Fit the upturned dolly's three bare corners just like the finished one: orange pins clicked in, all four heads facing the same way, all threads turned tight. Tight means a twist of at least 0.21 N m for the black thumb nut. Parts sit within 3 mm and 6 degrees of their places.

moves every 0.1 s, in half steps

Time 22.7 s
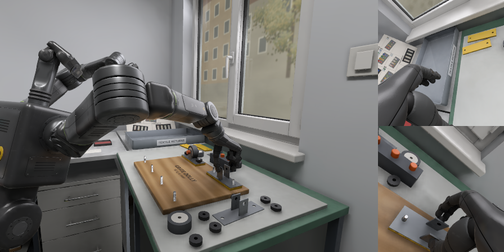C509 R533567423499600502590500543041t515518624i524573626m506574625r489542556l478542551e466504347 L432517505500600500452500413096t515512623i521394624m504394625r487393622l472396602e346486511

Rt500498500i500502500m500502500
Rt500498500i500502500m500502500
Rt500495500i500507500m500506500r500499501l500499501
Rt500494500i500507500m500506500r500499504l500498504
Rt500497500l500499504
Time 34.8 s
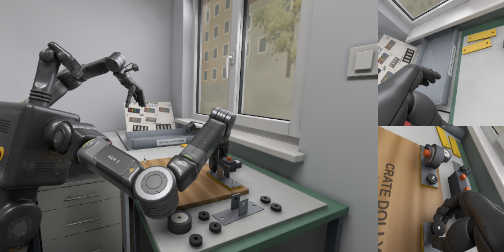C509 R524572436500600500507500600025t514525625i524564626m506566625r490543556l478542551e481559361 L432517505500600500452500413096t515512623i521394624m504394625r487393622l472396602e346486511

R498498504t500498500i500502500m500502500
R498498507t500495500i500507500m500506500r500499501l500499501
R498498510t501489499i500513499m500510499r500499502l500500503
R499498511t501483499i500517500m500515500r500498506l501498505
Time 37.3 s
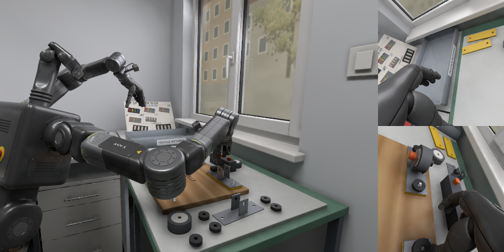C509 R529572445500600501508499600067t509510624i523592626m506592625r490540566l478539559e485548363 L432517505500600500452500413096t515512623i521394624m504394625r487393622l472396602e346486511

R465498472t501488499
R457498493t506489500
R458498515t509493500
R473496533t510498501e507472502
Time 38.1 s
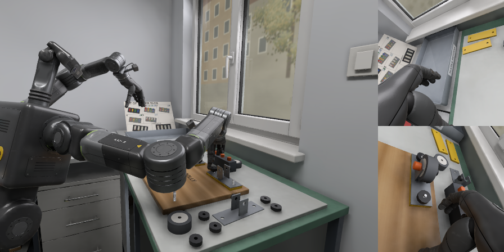C509 R525572452499600500508500600077t526500624i523592626m506592625r490540566l478539559e486544364 L431517505500600500452500412096t515512623i521394624m504394625r487393622l472396602e346486511

R540498482t492506501
R524500463t490500500
R503500455t488494499
R480500459t490487499
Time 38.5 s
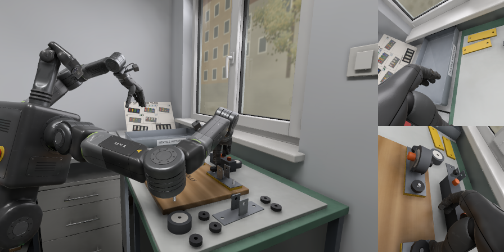C509 R529572446500600501508499600063t511514624i523592626m506592625r490540566l478539559e485547364 L432517505500600500452500412096t515512623i521394624m504394625r487393622l472396602e346486511

R463500469t496482499
R455498491t503484499
R456498514t508490499
R472498532t510496500
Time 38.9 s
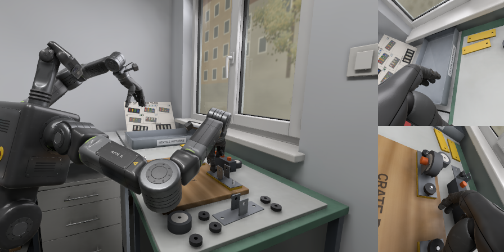C509 R522572445500600501508499600084t509493623i523592626m506592625r490540566l478539559e483555362 L432517505500600500451500413096t515512623i521394624m504394625r487393622l472396602e346486511

R490498540t509501501
R514496535t506505501
R531496521t501507501
R538496501t496508501
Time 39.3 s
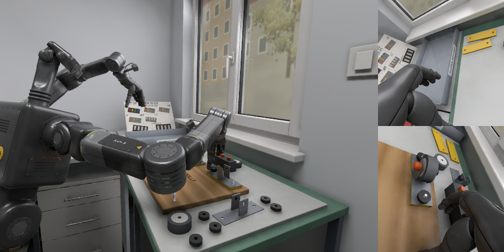C509 R524572452499600500508500600081t529496623i523592626m506592625r490540566l478539559e486545364 L431517505500600500452500412096t515512623i521394624m504394625r487393622l472396602e346486511

R538498483t492508501
R528498465t485504501
R511502454t482496500
R485504458t483488499
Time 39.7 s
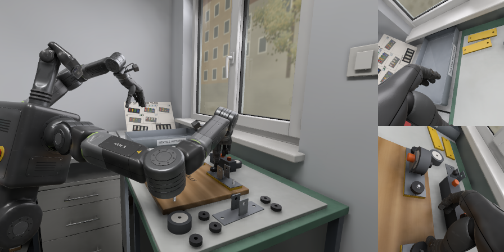C509 R529572446500600501509499600057t515520624i523592626m506592625r490540566l478539559e485548364 L432518506500600500452500412096t515512623i521394624m504394625r487393622l472396602e346486511

R469502464t486478499
R470500471t496475499
R480498477t505480499
R492498488t507494500
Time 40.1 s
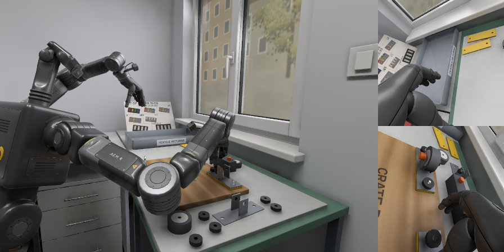C509 R525572441500600501508499600083t507494623i523592626m506592625r490540566l478539559e483557362 L432517505500600500451500413096t515512623i521394624m504394625r487393622l472396602e346486511

Rt508504501
Rt506507501
Rt504506501
R497496500
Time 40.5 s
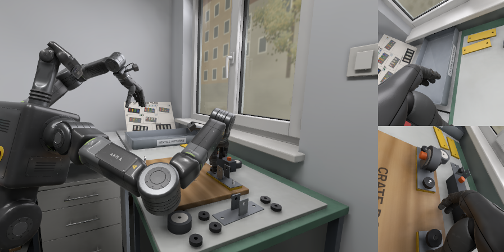C509 R525572441500600501508499600077t515500624i523592626m506592625r490540566l478539559e483558362 L432517505500600500452500413096t515512623i521394624m504394625r487393622l472396602e346486511

R497496505499500498500
R496498514
R484498519
R473496524500500500500
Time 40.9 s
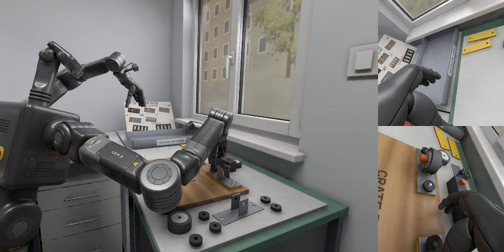C509 R523572444500600500508500600080t515498624i523592626m506592625r490540566l478539559e483556363 L432517505500600500452500413096t515512623i521394624m504394625r487393622l472396602e346486511

R476496531
R491496539t501506501
R510496536
R527496525t497508501
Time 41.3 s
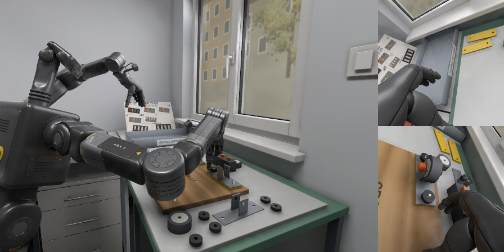C509 R522572451500600499508501600078t521500624i523592626m506592625r490540566l478539559e485549364 L432517505500600500452500412096t515512623i521394624m504394625r487393622l472396602e346486511

R538496507t494507500
R539498487t491504500
R529498470t491499500
R510498460t494495500
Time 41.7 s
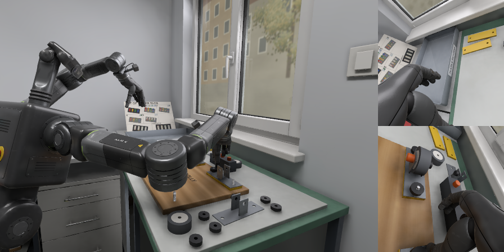C509 R529572448500600500508500600067t513510625i523592626m506592625r490540566l478539559e486544365 L432517505500600500452500412096t515512623i521394624m504394625r487393622l472396602e346486511

R489498459t496491499
R473498468t500490499
R461496486t503490499
R457496505t506493500
